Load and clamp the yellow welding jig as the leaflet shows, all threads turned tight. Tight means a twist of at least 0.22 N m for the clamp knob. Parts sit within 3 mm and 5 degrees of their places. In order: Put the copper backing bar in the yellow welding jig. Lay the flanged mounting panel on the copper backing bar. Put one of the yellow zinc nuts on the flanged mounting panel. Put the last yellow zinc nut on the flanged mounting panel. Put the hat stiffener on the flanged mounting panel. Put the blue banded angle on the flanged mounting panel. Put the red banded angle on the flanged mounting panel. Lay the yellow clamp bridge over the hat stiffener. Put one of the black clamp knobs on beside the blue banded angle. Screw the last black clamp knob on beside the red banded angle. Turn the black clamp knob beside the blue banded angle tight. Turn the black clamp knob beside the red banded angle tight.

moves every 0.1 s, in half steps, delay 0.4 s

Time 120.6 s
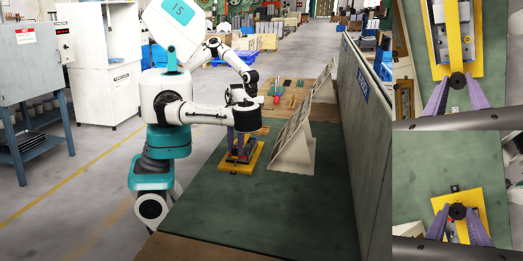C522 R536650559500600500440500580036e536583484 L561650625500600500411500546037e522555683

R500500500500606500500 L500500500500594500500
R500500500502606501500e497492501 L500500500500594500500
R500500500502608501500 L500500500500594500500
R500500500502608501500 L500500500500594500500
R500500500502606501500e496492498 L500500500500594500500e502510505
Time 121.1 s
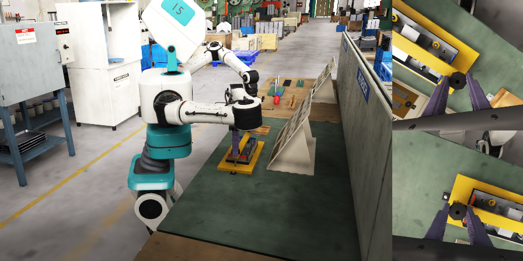C522 R536650559500600500537500593036e536582484 L561650625500600500482500598037e523560686

R500500500502606501500 L500500500500594500500
R500500500500606500500 L500500500500594500500
R500500500500606500500 L500500500500594500500
R500500500500606500500e496488498 L500500500500594500500e502512505
R500500500501606498500 L500500500500592500500
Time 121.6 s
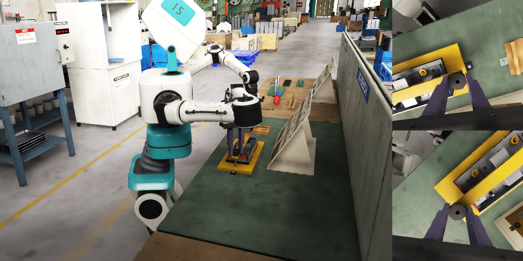C522 R536650559500600500599500516036e536579484 L561650625500600500566500575037e524564687

R500500500501606498500 L500500500500592500500
R500500500501606498500 L500500500500594500500e500508504
R500500500501608498500 L500500500500594500500
R500500500500608500500e497486501 L500500500500594500500
R500500500500608500500 L500500500500596500500
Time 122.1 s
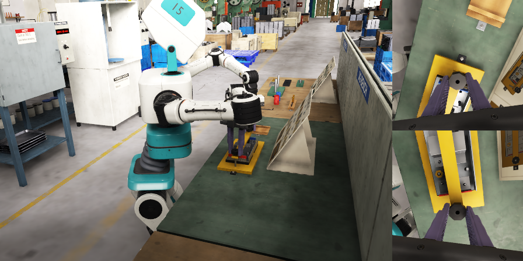C522 R536650559500600500565500424036e535577484 L561650625500600500600500495037e524568689

R500500500500608500500 L500500500500596500500
R500500500500602500500 L500502500500592500500e501508503
R500500500500568500500 L502502501500560500500
R500500500500532500500 L500502500500526500500
hold
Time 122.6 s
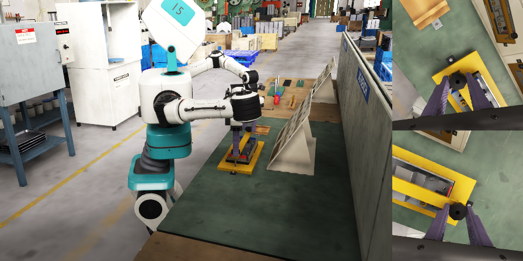C522 R536650559500600500470500404036e535575484 L561650625500600500559500419036e525572690

hold
R500500500500504500510 L498500499500504500510
hold
hold
hold
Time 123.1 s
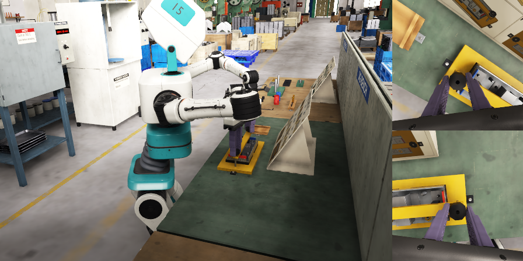C522 R536650559500600500444500417036e534574484 L561650625500600500536500407037e525572690

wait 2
R500496500 L502496501
R499476497 L501476503
R499452497 L503452504
R496430491 L504432509
R494420481 L506418519
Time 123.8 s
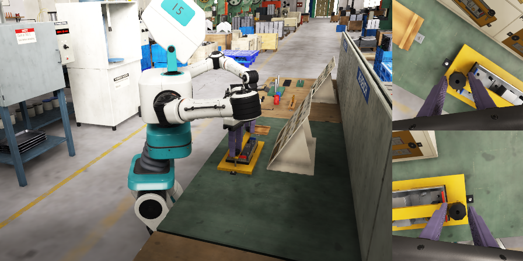C522 R536650559500600500443500418046e534574484 L561650625500600500535500406047e525572690

R490422472 L510420528e479466509
R487430466 L512430533
R487448468 L511448531
R491466475 L509464525
R496482486 L506482514
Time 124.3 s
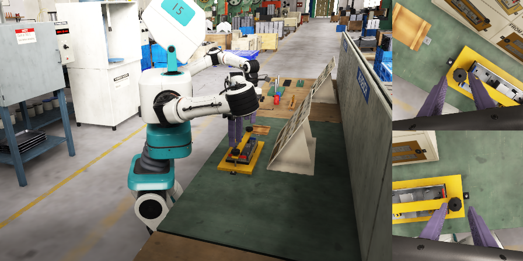C522 R535634556500600501442501418046e529567480 L562633628500600500535500406047e521565692

hold
hold
hold
hold
hold
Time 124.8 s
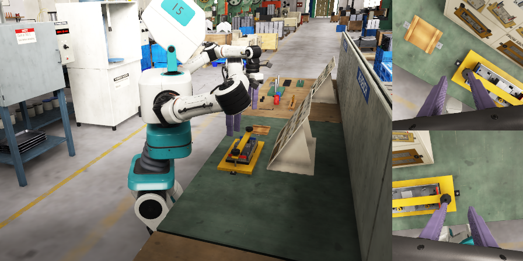C522 R533623550500600501443501418046e524565475 L564623634500600500535500406047e518562694

hold
hold
hold
hold
hold
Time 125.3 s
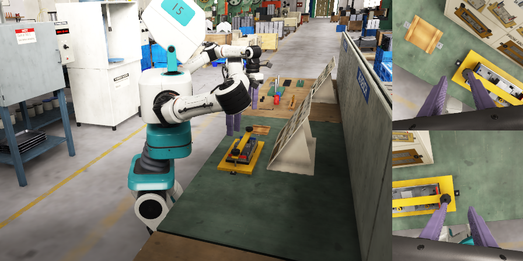C522 R533623550500600500443500418046e524565475 L564623634500600500535500406047e518562693

hold
hold
hold
hold
hold
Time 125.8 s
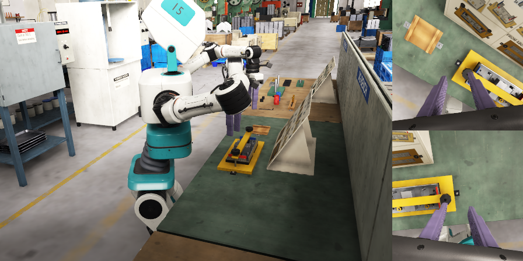C522 R533623550500600500443500418046e524565475 L564623634500600500535500406047e518562693

done
